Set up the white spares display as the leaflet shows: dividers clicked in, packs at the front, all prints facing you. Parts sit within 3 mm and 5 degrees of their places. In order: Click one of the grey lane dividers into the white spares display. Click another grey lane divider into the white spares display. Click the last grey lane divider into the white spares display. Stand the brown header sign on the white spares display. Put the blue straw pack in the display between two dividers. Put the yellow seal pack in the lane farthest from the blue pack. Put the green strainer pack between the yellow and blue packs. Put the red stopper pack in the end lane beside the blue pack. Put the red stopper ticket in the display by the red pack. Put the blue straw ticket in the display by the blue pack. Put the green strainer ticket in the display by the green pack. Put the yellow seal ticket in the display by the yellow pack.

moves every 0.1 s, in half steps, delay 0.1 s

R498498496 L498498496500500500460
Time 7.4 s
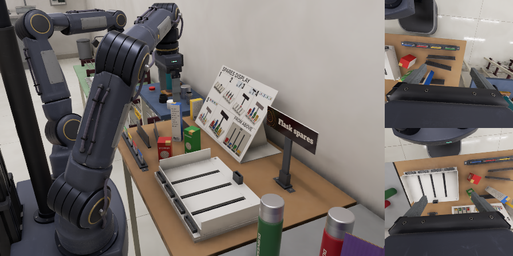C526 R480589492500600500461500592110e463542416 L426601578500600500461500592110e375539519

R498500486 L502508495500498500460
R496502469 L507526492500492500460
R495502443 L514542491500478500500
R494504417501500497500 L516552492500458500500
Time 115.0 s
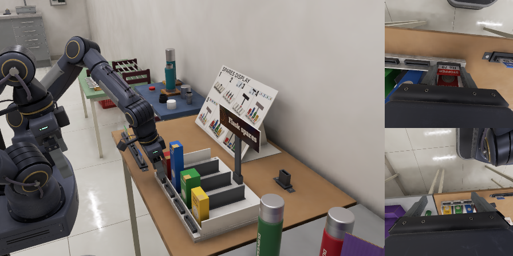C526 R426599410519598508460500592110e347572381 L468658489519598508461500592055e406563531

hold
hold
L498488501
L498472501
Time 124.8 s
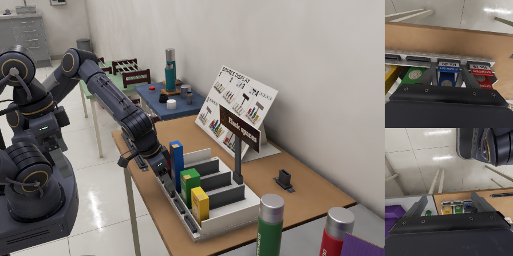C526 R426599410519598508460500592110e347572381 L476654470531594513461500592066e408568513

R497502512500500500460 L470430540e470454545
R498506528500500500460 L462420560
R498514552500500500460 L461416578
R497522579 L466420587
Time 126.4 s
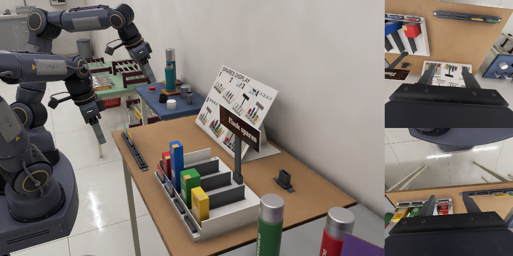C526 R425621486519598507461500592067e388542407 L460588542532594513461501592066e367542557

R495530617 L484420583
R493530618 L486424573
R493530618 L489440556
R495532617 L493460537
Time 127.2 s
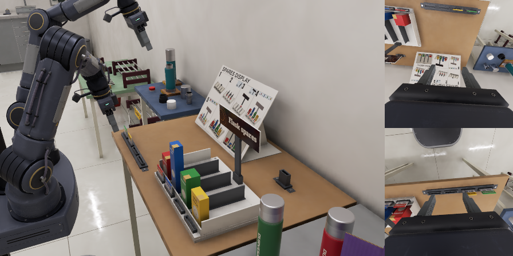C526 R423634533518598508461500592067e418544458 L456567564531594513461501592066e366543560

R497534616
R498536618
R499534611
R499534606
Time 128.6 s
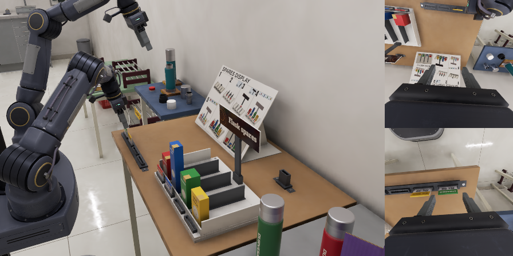C526 R422652579519598508461500592067e416569500 L456567564531594513461501592066e366543560

R498496496 L499498494
R500496496 L500498491
hold
hold
hold
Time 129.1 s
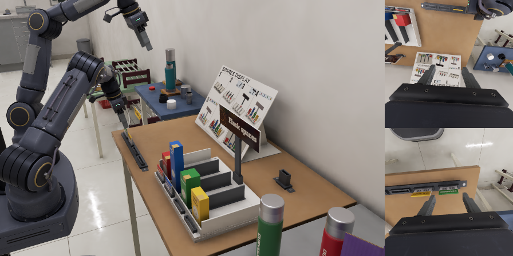C526 R422652579519598508461500592067e416569500 L456567563531594513461501592066e366543559

R498510496
R500520496
R500526496501498502500
R500528496
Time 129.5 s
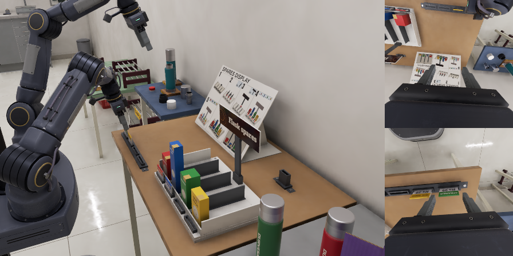C526 R422655579519598508461500592067e416570500 L456567563531594513461501592066e366543559

R498526496
R499520498
R499510498
R499504498
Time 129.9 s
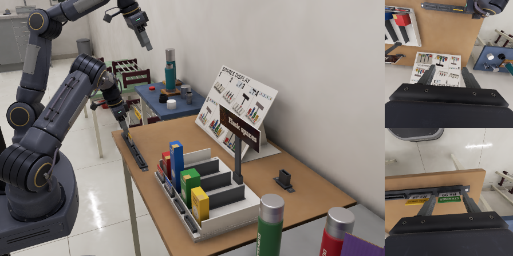C526 R422660578518598508460500592067e417571502 L456567563531594513461501592066e366543559

hold
hold
R501498497500500500486
hold
hold
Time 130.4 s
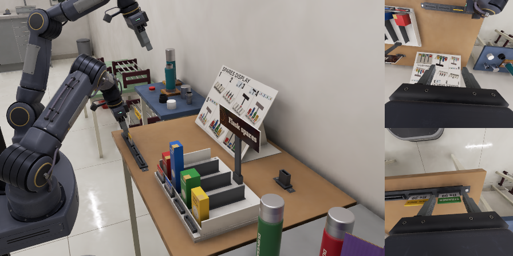C526 R422661578518598508460500592067e417572502 L456567563531594513461501592066e366543559

hold
hold
R498498496502500499497
hold
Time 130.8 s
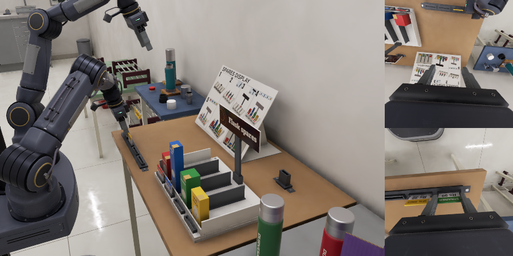C526 R422661578518598508460500592055e417572502 L456567563531594513461501592066e366543559

hold
R499498498
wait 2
R499482498
R500464496
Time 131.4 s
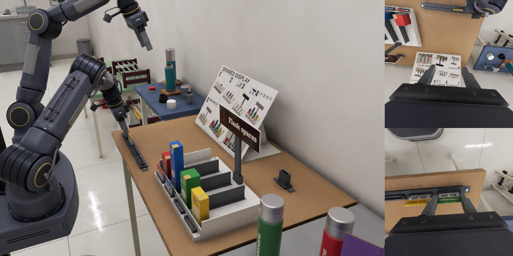C526 R422661578519598509460499592055e417571502 L456567563531594513461501592066e366543559

R505442482e509476476
R510430464
R524438433
R534452407
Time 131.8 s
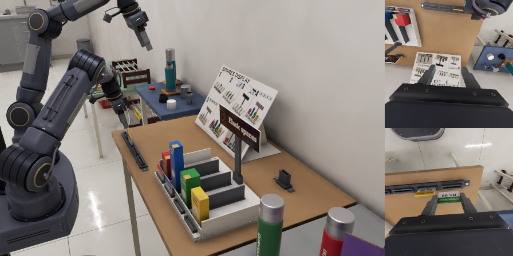C526 R424650575519598509460499592055e418566496 L456567563531594513461501592066e366543559

R540470393501502502500
R541486390
R541494386503500501500e524462400
R541498386
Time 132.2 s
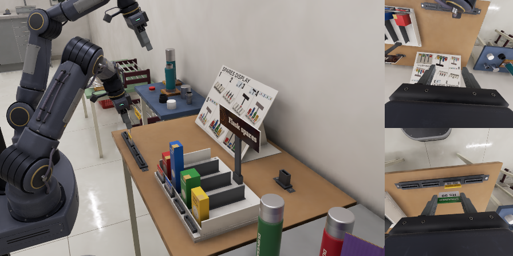C526 R432643553518598510460498592055e423554476 L456567563531594513461501592066e366543559

R540500384
R540502386501502502500
R540502388
R540502386501500502500
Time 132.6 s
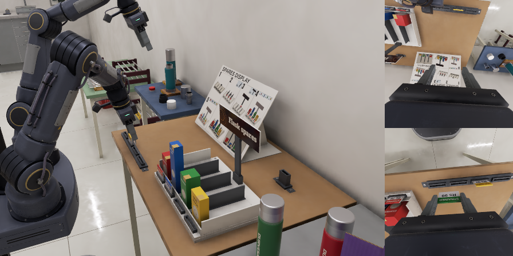C526 R440643532518598511460497592055e424547454 L456567563531594513461501592066e366542560

R538504387503500501500
R538506387
R540506386501500502500
R540506386501500502500
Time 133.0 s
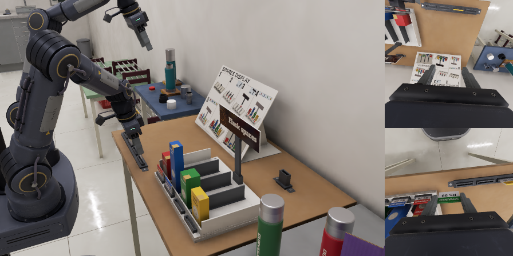C526 R450644504517598514461494592055e419543434 L456567563531594513461501592066e366542560

R541506390
R545506393502500499500
R550506395
R557508396500500500500
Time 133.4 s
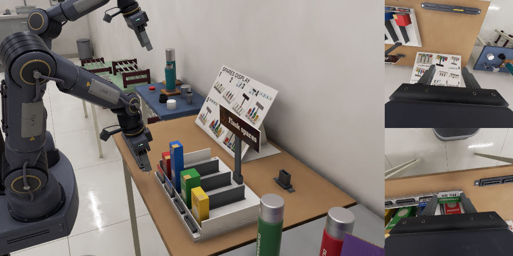C526 R459646480516598515461492592055e411542421 L456567563531594513461501592066e366543560

R567508402500500500500
R575510410
R573510430
R568510446
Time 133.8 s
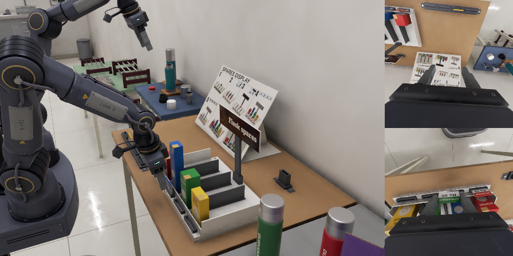C526 R474648458516597516461491592055e411544417 L456567563531594513461501592066e366543560

R548516462
R526522479
R508518494
R500510500
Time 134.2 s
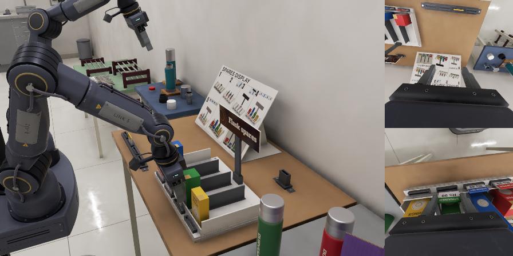C526 R485652449516598516461492592055e418547416 L456567563531594513461501592066e366542560

hold
hold
hold
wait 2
R496500502
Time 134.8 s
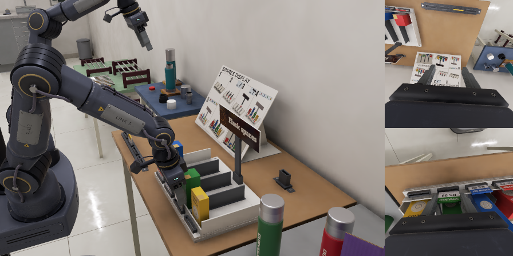C526 R485653449516598515461492592055e419547416 L456567563531594513461500592066e366542559

hold
R496498502
hold
hold
hold
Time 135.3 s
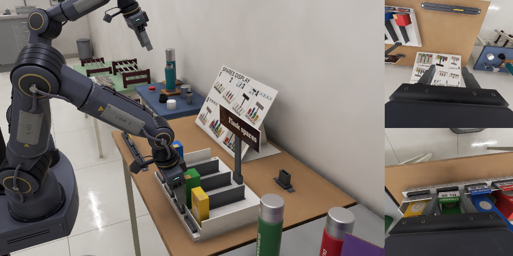C526 R485653450516598515461492592055e419547416 L456567563531594513461500592066e366542560

R498502501e505506491
R499504498503500501500e507506490
R499506498
R498504501
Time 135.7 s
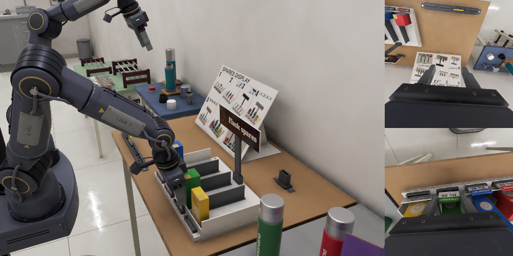C526 R485654449515597516461491592055e420548415 L456567563531594513461500592066e366542560

R497504499497500499500
R499504498495500498500
R497506499491500495500
R496506502489500494500
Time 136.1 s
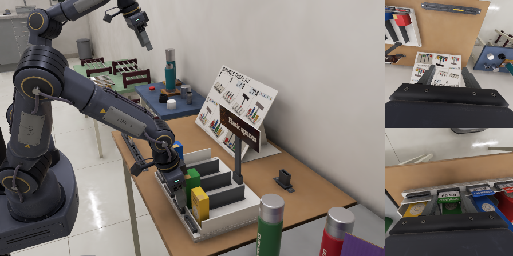C526 R485656449516598514461493592055e421548415 L456567563531594513461500592066e366542560

R496506502491500495500
R496506502495500498500
R498506501
R498504501
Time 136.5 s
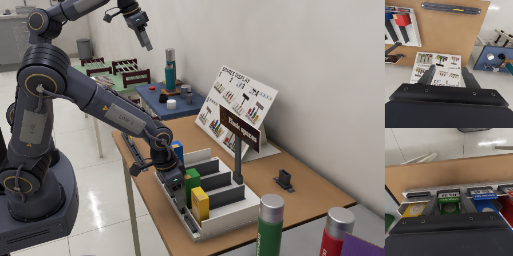C526 R485657450519598508461500592055e421548417 L456567563531594513461500592066e366542560

hold
hold
R497498499500500500511
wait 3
R498498501
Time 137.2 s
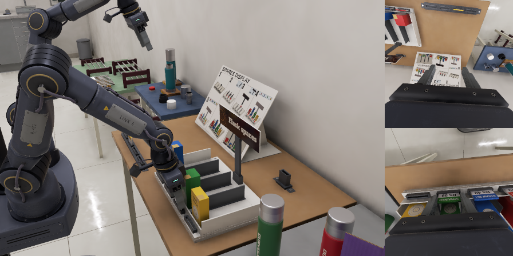C526 R485658450519598508461500592061e422548418 L456567563531594513461501592066e366542560

hold
R498496501
R498482501
R496466502
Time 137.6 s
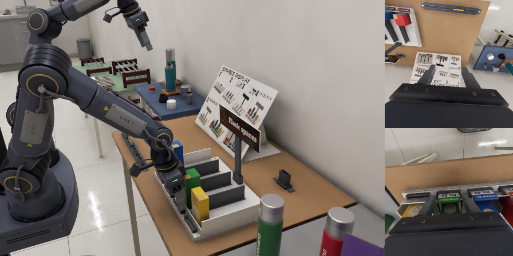C526 R485658450519598508461500592066e422548418 L456567563531594513461501592066e366542560

R485464511
R473472523
R450484543
R430492564
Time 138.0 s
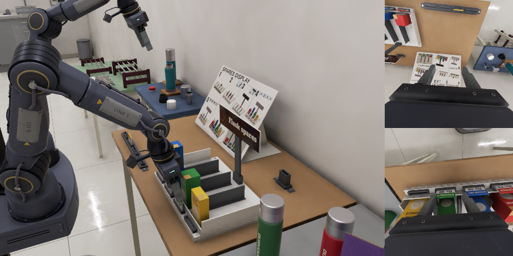C526 R482651452519598508461500592066e417546418 L456567563531594513461500592066e366542560

R418494580
R421494590
R428496600
R437498605502500499500
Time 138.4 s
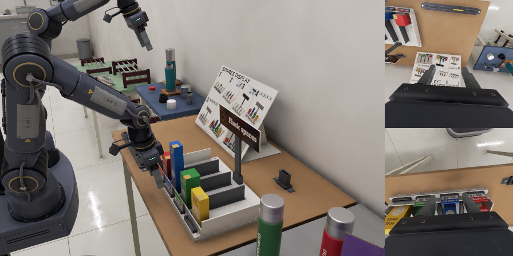C526 R467650469519598508461500592066e412543421 L456567563531594513461500592066e366542560

R443498609
R447496609501500497500
R453496611503500496500
R455496612503500496500
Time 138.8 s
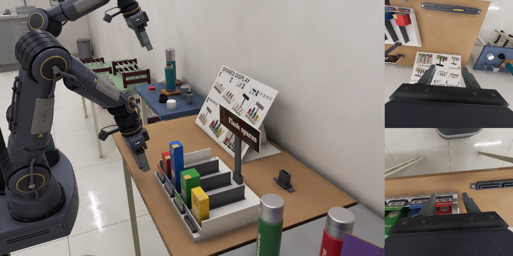C526 R455650489520598508461500592066e418543432 L456567563531594513461500592066e366542559

R458498613503500496500e527514580
R460498614
R460496614503500496500
R457496615
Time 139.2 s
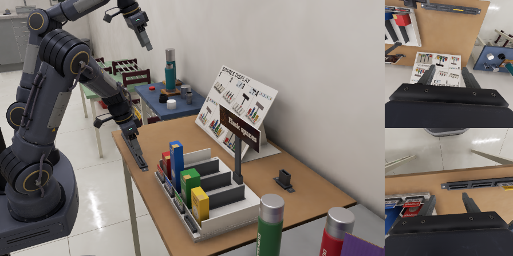C526 R446649514523597510461500592066e423546449 L456567563531594513461501592066e366543559

R459496614501498497500
R460498614
R462498606504500498500
R464500597e490534578
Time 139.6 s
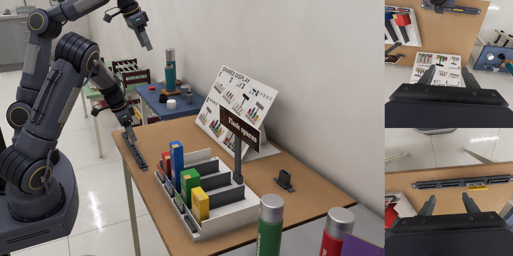C526 R436649543525596510460501592066e422551471 L456567563531594513461501592066e366543559

R472510573e494532562
R482518546e495526546
R491516519e498516523
R495508504
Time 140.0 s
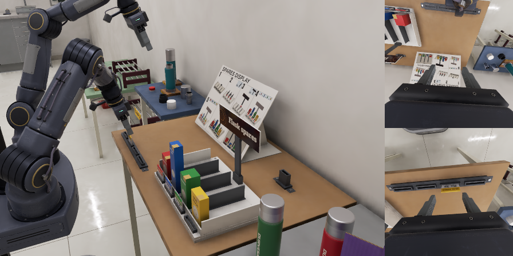C526 R430651560525596511461500592066e420557484 L456567563531594513461501592066e366542559

hold
R500500496
hold
hold
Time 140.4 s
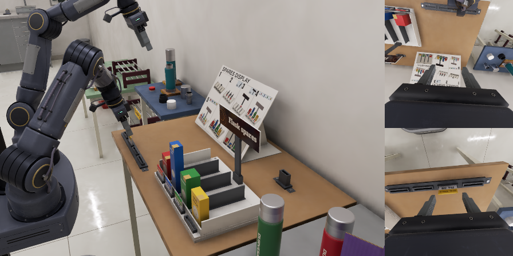C526 R430652561525596511460500592066e420558485 L456567563531594513461501592066e366543559

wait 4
R500500496
hold
hold
hold
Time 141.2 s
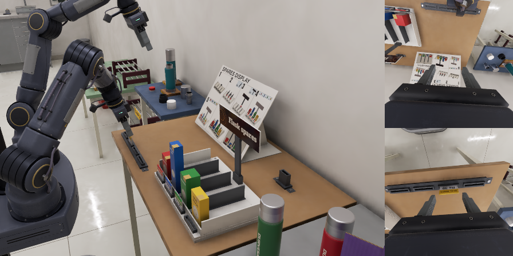C526 R430652560525596511460500592066e420558485 L456567563531594513461501592066e366543559

R499508498
R499520498499500498500
R501526497
R499528498
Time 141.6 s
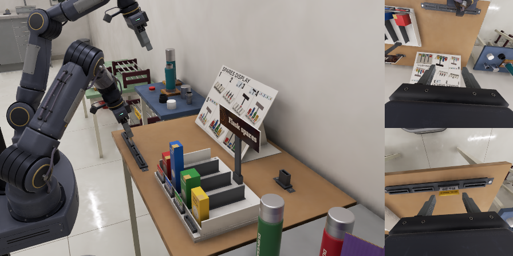C526 R430655560526596511461500592066e420559486 L456567563531594513461501592066e366543559

R498524496
R498518496
R499510498
R499506498
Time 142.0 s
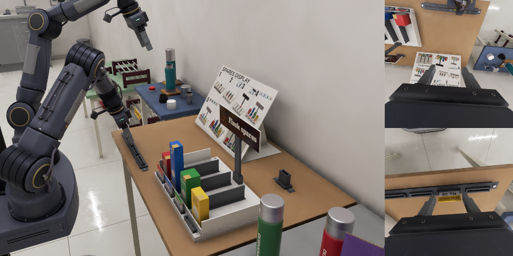C526 R430660560526596511460500592066e420560488 L456567563531594513461501592066e366543559

hold
R499498498
R499498498500500500487
R499498498
hold
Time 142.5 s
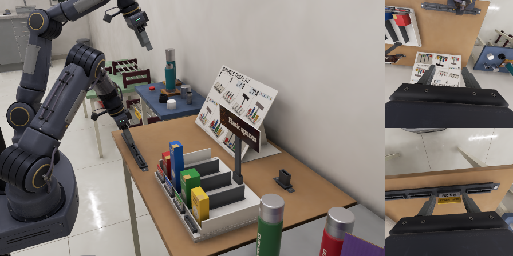C526 R430661560526596511460500592066e420561489 L456567563531594513461501592066e366543559

hold
hold
hold
R499484498500500500497
R500470496
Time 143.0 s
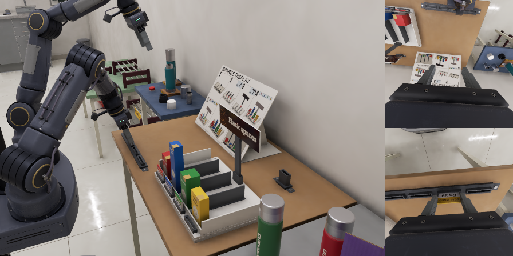C526 R430661560526596511460500592055e420561489 L456567563531594513461501592066e366543559

R507468477
R516476455
R529480429
R538482407
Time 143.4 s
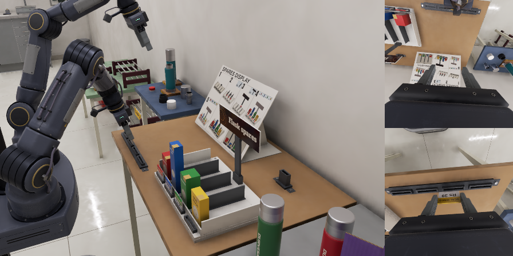C526 R432655555526596511460500592055e421557483 L456567563531594513461501592066e366543559

R541484395e520468411
R541484390
R541484390501500502500
R542482387
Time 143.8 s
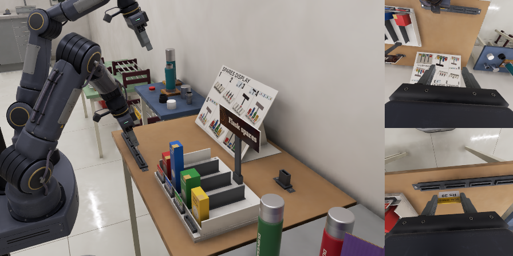C526 R441652534526596511460500592055e424549464 L456567563531594513461501592066e366543559

R540484388501500502500
R539484389503500501500
R539484389
R539484389503502501500
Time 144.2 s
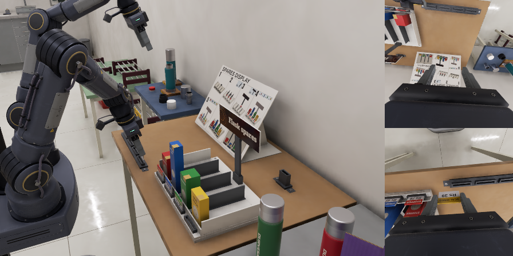C526 R449649513525596512460498592055e421544442 L456567563531594513461501592066e366543560

R541486390
R543486389501500502500
R545486393501500502500
R549488393503500501500
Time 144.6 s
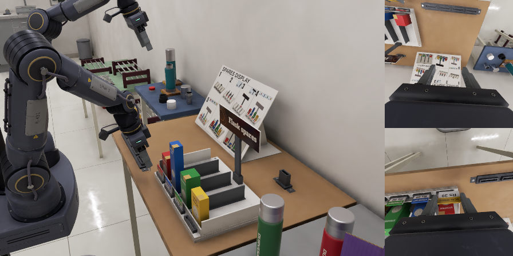C526 R459645485524596515461496592055e412542424 L456567563531594513461501592066e366543559

R554490398
R556490399502500499500
R561492399503500501500
R562494402
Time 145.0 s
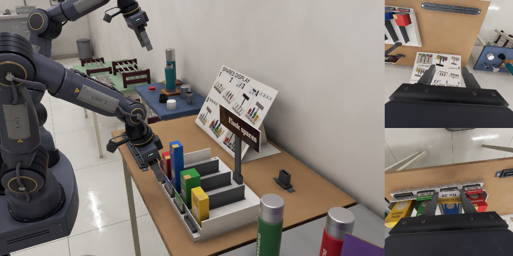C526 R469644465523596516461494592055e405542417 L456567563531594513461501592066e366543560

R565498403500498500500
R565502403500498500500
R559514415
R551528425500500500500
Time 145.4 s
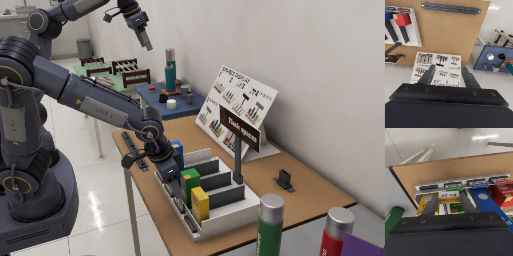C526 R484643443522596518461492592055e409544415 L456567563531594513461501592066e366543559

R531540452
R512544479
R502530495
R498514501
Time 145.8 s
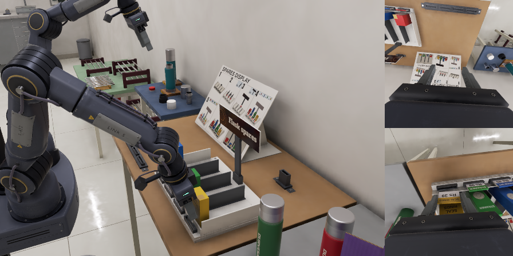C526 R493651429521596519460491591055e418548413 L456567562531594513461500592066e366543559

R498504501
hold
hold
hold
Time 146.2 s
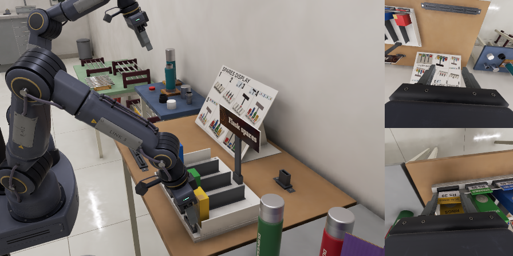C526 R494653429522596518461491591055e419549413 L456567563531594513461500592066e366543559

hold
R496498502
R497498504
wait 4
R496502500502500499500
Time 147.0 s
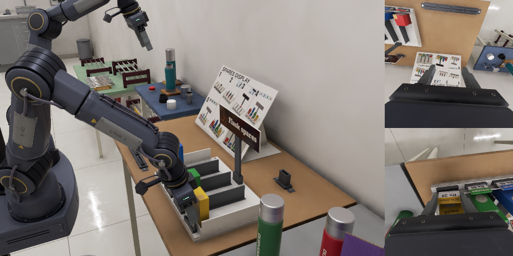C526 R494653430522596518461491591055e419549413 L456567563531594513461500592066e366543559

R496506500
R498506501
R498504501499500498500
R499504498496500497500
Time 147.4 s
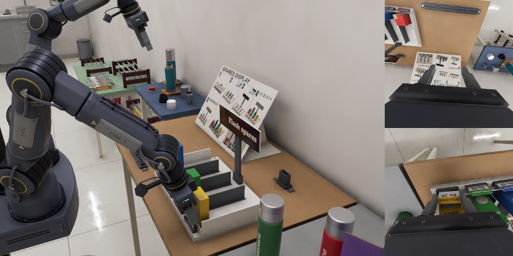C526 R493655430522596519461491591055e420549412 L456567563531594513461500592066e366543559

R497504499494500496500
R498506501491500495500
R496506502489500496500
R498498501500500500500
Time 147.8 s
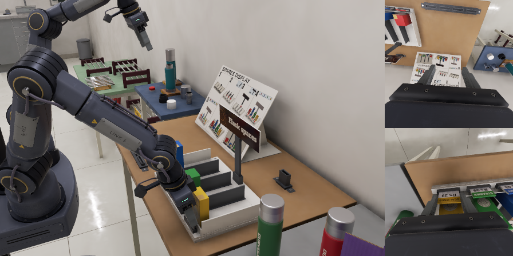C526 R494656430525596515460496592055e420549413 L456567563531594513461500592066e366543559

R498494501503500501500
hold
hold
hold
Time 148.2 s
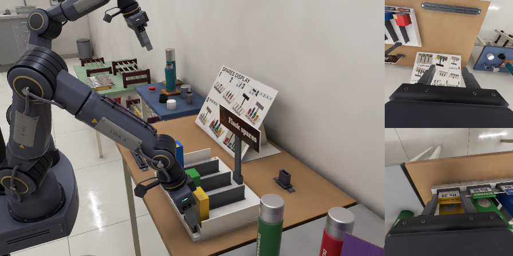C526 R493656430525596514460497592055e420549414 L456567563531594513461500592066e366543559

hold
R498494501497500499500
R498488501
R498486501500500500500
R497488499503500501500
